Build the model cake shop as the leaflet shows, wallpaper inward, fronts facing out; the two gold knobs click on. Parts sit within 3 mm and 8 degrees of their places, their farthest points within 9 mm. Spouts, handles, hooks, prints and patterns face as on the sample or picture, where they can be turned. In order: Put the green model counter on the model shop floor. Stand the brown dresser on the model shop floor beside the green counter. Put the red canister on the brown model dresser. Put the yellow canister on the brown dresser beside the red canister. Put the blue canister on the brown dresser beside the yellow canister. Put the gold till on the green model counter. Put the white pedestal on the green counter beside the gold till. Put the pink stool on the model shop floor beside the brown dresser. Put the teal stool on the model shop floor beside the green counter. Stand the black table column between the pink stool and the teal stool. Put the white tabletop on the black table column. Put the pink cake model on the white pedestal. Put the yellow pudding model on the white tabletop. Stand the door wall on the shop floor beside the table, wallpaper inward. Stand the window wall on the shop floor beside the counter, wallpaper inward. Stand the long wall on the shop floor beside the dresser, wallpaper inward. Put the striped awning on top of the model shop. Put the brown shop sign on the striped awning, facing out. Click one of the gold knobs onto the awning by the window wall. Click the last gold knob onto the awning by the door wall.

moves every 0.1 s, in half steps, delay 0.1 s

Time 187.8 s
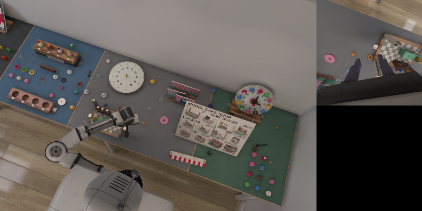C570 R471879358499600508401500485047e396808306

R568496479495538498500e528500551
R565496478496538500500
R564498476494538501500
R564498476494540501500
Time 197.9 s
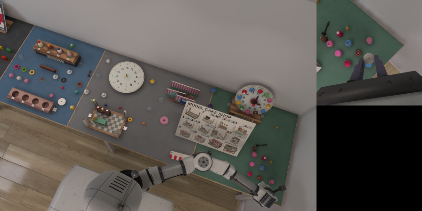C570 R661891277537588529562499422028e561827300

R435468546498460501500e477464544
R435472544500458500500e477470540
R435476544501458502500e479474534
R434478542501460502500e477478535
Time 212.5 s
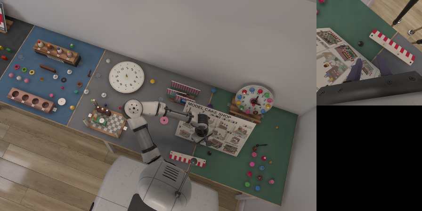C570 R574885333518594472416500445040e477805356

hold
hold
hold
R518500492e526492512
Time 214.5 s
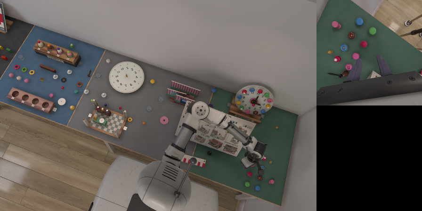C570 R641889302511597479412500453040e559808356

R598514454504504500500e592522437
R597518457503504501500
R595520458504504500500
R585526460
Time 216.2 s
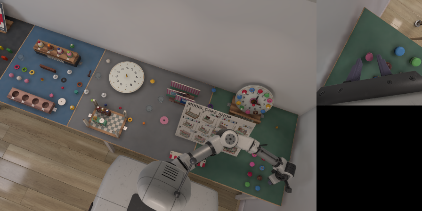C570 R678904285507598484410500457040e593825328

R502516499
hold
R500502500
R500500500500500500478
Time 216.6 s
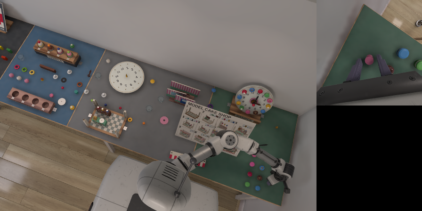C570 R678908285507598484410500457040e594827327

hold
hold
hold
hold
hold
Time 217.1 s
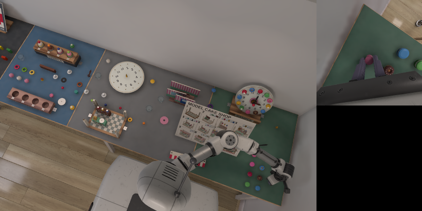C570 R678908285507598484410500457022e594827327

hold
R500500500500500500496
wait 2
R500480500
R498458501e495472504
R490438507500498500500e485458516
R475430518500496500500e474450530
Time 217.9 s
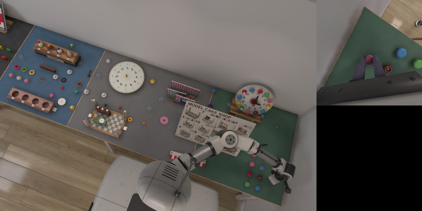C570 R678904285507598484410500457021e593825328

R449440533500492500500e454448553
R425458548498486501500e437448567
R414474556498484501500
R410484558498484501500
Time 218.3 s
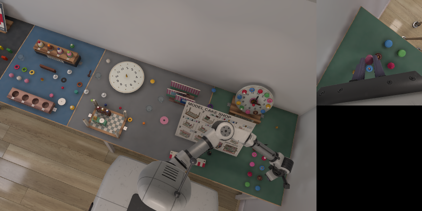C570 R668892291509598484412500452021e584814338

R407492557501484502500e416462561
R406496559501482502500e416462552
R408496559500482500500e410464549
R408498559498482501500e409472545
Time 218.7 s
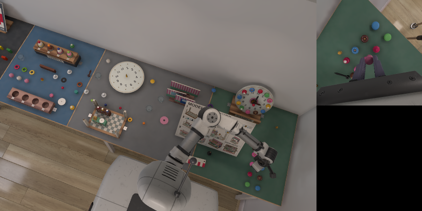C570 R649890303511598486419500442021e567806351

R408498559499484503500e408474539
R410498558501484502500e406474531
R416500552500486500500e412478524
R428500545500488500500e418496523
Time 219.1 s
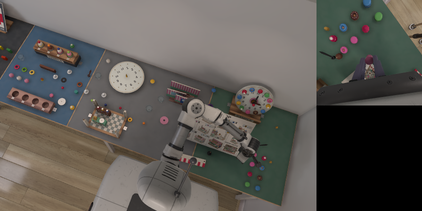C570 R630889315512598487427500432021e547800359

R445500534499490503500e434518524
R463502524499492503500e453520518
R480500514
R493500503
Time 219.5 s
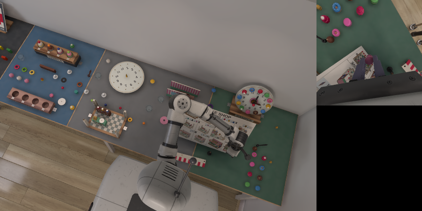C570 R618889322513598487432500427021e533801363

hold
hold
hold
B499502500
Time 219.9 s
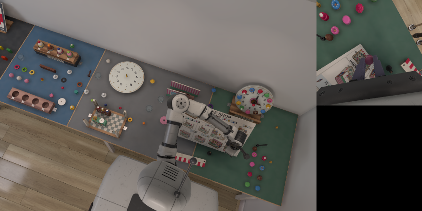C570 R617889323513598488432499426021e532801364

B499506500
B498510500
B497514500
B496518500
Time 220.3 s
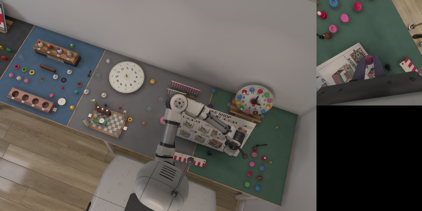C570 R614889323513598488432499426021e530801364

B495522500
B494526500
B494529500
B493532500
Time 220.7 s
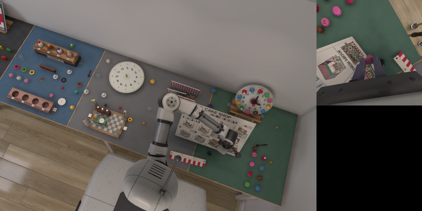C570 R604889324513598488432499426021e521801365

B493534500
B492537500
B491540500
B491542500
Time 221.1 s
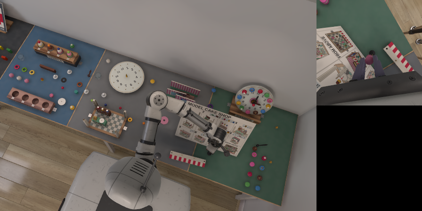C570 R589889326513598488432499426021e506801367

B491543500
B490544500
B490546500
B490546500
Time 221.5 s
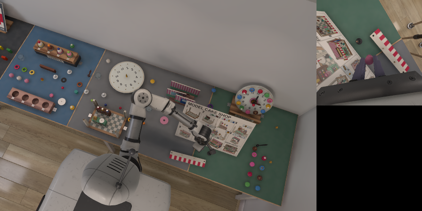C570 R571889329513598488432499426021e488801369

B490546500
B490546500
B490546500
B490544500
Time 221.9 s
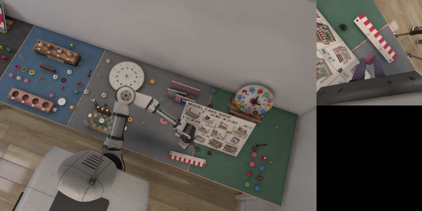C570 R551889331513598488432499426021e468801372

B491543501
B491541500
B492539500
B492537500
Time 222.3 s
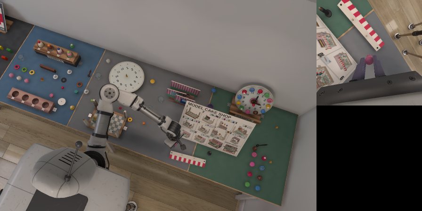C570 R533889334513598488432499426021e450801374

B493534500
B493531500
B494528500
B494525500
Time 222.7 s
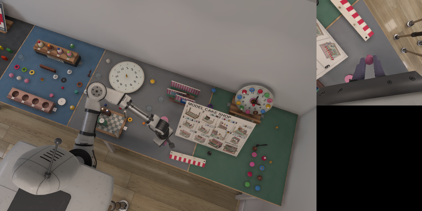C570 R518889336513598488432499426021e435801376

B495521500
B496517500
B498513500
B499509500
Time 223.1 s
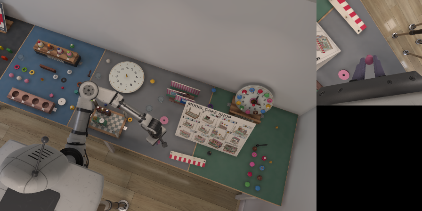C570 R510889337513598488432500426021e426801377

hold
hold
hold
hold
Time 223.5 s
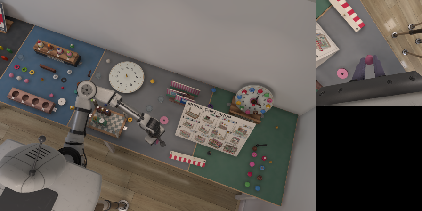C570 R508889337513598488432499426021e423801378

hold
R485494509500498500500
R468490522500494500500
R449484533500490500500
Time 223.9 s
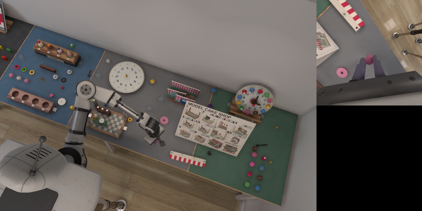C570 R506889338513598488433500426021e422801378

R437480540500488500500
R425476548500486500500e400504503
R419474553498486501500e391510498
R417472554498484501500
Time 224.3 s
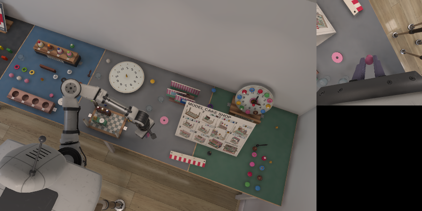C570 R493884347514598489440500420021e406799378

R417470554501484502500
R417470554503484501500
R415472555500484500500
R416474557500484500500e401510463
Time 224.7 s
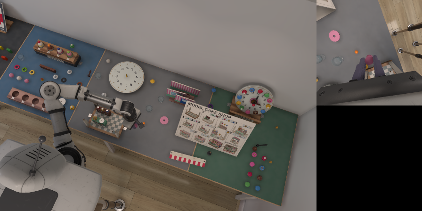C570 R475878358515598491450500413021e383798374

R418472556500484500500e405526463
R417472554501484502500
R419480553501484502500
R434514544500488500500
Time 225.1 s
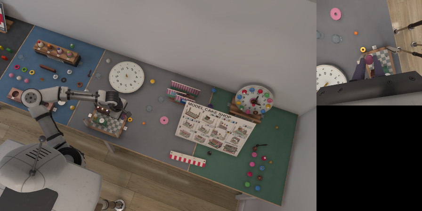C570 R458872370516598493461500408021e362801366

R453550531500492500500
R475582518e486536502
R492596506501498502500e502536514
R500592500e509538520
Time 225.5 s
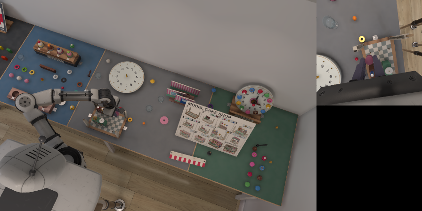C570 R450884376517598494465500406021e354807361

R502580499e506540517
R500560500e503532512
R500544500e503520507
R500522500e502508504
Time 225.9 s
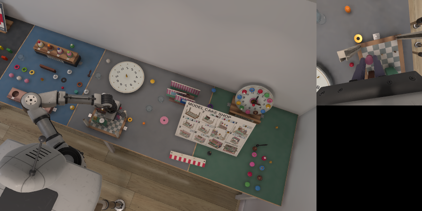C570 R450899376517598494466500406021e355815365

Re498502501
hold
hold
hold
R496502502
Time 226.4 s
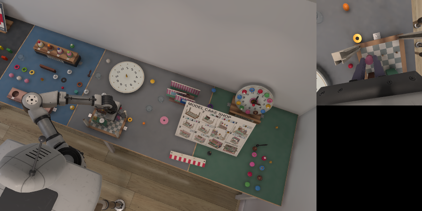C570 R450901375517598494466500406021e356816365

R494504505
R492508506
R495510503
R498510501
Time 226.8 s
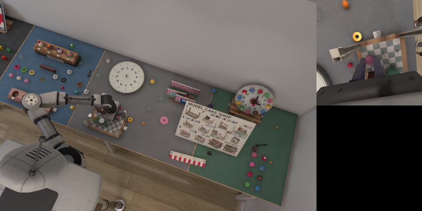C570 R449902376517598494466500406021e355816365

R500510500
R502512499
R500512500
R500512500
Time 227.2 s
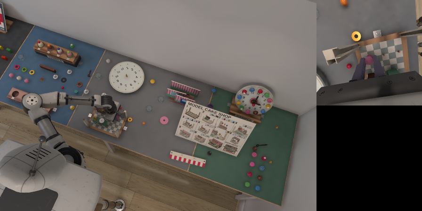C570 R449904376517598494466500406021e355818365

R500510500
R500500500
hold
hold
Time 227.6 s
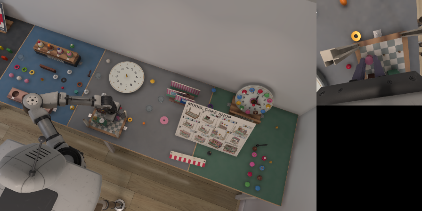C570 R449905376517598494466500406021e355819365

hold
hold
hold
R500500500500500500512
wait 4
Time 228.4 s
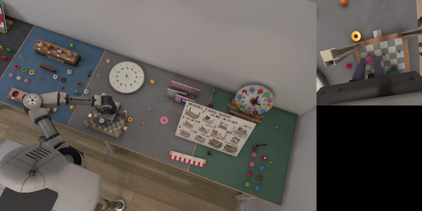C570 R449905376517598494466500406027e355819365

hold
R500496500
R500478500
R498456501
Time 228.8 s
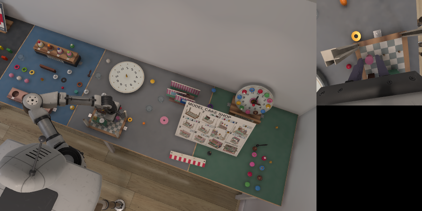C570 R449904376517598494466500406033e355818365

R489434505499496498500
R475422514498492496506e468458464
R453420527499486494500
R435426535498480492500
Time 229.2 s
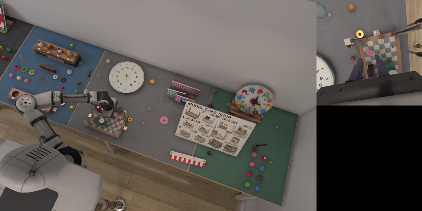C570 R445890378519598495469500405033e351812361

R421440544498474490500
R413454550497472488500
R407468552497472488500e444510427
R404478554499470487500e452512430
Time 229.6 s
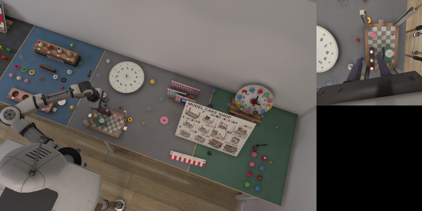C570 R428878387527596497487501401039e338810346

R404488554499470489500e456518434
R404498554501468488500e463524440
R405506556501468488500e468530446
R403514557501470488500e475532456
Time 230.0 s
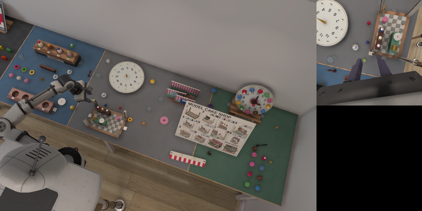C570 R409876399535594504510501400039e329814332

R405524556502470490500e481532465
R408534554504472489500e483540468
R413548550504474489500e487548477
R421562544505476491500e492548482
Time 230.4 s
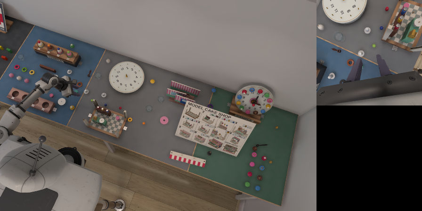C570 R389881410541590513530500405039e324821324

R443570533504480494500
R462570522503486496500
R479554512
R489542505500498500500
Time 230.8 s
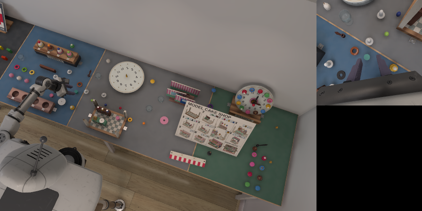C570 R378895417543588520542500409039e323832321

R498522501
R500508500
R500500500
hold
R501502502e501492502
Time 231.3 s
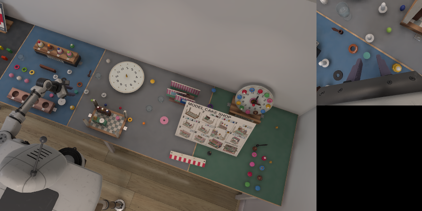C570 R377899417543588520542500409039e323835322

R502514508
R505528515
R510536513
R512530512
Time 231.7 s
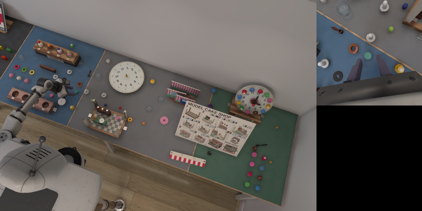C570 R378902419543588520542500409039e324836323

R510522507
R508516503
hold
hold
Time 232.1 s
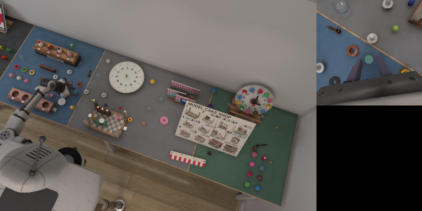C570 R380907420543588521542500409039e325839326

R500500500501500502479
hold
R500500500500500500500
hold
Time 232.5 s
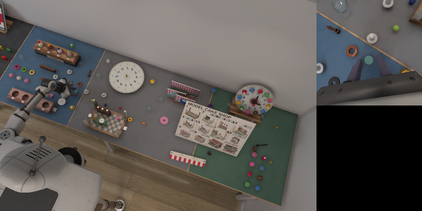C570 R380907420543588521542501409039e325839326

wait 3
R500500500500500500496
hold
hold
R500480500
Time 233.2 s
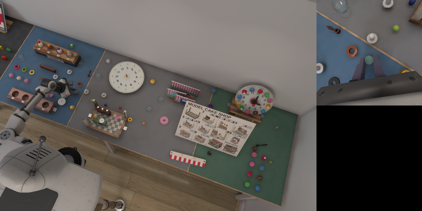C570 R380907420543588521542501409021e325839326

R501458497
R505436487500504500500e494460492
R512426474500508500500
R521422455500514500500
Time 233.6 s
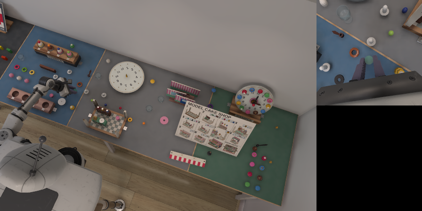C570 R381898419543588520541501409021e324835325

R532426436500520500500
R541436421499526498500
R548448414499528498500e491472462
R553460411499530498500
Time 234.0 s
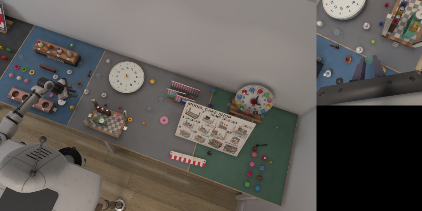C570 R388884405545588514527501404021e322827318

R560468410498534501500
R565476412497536499500
R569484412499536498500e500494496
R574492417499536498500
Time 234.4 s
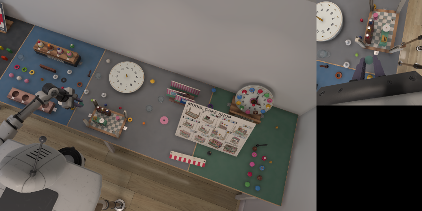C570 R400877386547588502503501400021e321824312

R577498420500536500500
R582506426500538500500
R583512432499538498500e516504554
R587524440497538499500
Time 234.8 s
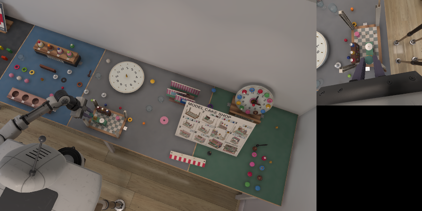C570 R416878370546588490476501403021e321824316

R587534446500536500500
R584548454500534500500
R576558464500532500500
R559566475500524500500
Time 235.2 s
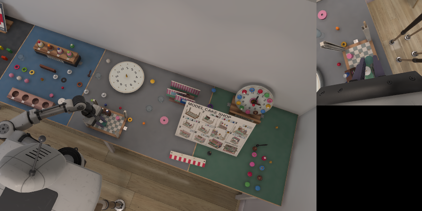C570 R434886359542588478452501412021e327826332

R542568485502516499500e533532551
R523558492e520522528
R509542496500504500500
R502522499
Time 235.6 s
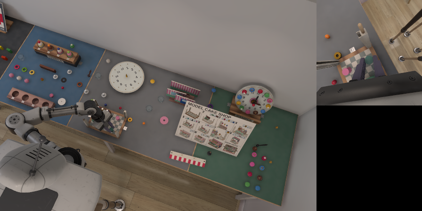C570 R442899356539588474443501418021e334833344

hold
hold
hold
R500502500
R498504501
